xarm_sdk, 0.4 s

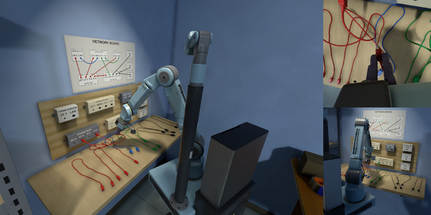R 456 296 977, 31 31 -90, 70 -72 -1, 10. Base. Camera -395 556 1496, 76 -54 -36, -56 -83 6
arm.set_servo_cartesian([455.7, 296.2, 976.9, -179.4, -26.1, 43.8])
arm.set_gripper_position(123)
base.move(0.0, 0.0, 0.0)

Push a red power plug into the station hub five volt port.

arm.set_servo_cartesian([515.5, 293.9, 973.2, -179.5, -26.1, 23.0])
arm.set_gripper_position(0)
base.move(0.0, 0.1, 0.0)
